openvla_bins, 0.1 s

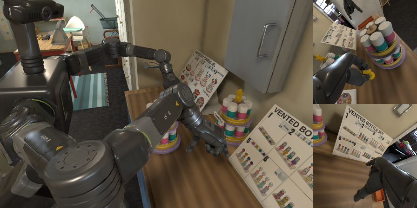R 162 151 619, 2 85 53, 98 9 -17, 72, tips 15 -12 123, 15 106 124, 6 43 74, -10 40 66, -22 39 59. L 69 -21 1009, 2 85 53, -44 -47 77, 6, tips 15 -35 124, 25 -56 125, 6 -58 125, -10 -42 56, -22 -42 51. Base. Camera 675, -2 -85 -53

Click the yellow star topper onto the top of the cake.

128 128 128 128 128 128 191 128 128 128 128 128 128 128 128 128 128 128 128 128 128 128 127 122 121 128 117 120 0 128 128 128 128 128 128 128 128 128 128 128 128 128 128 128 128 128 128
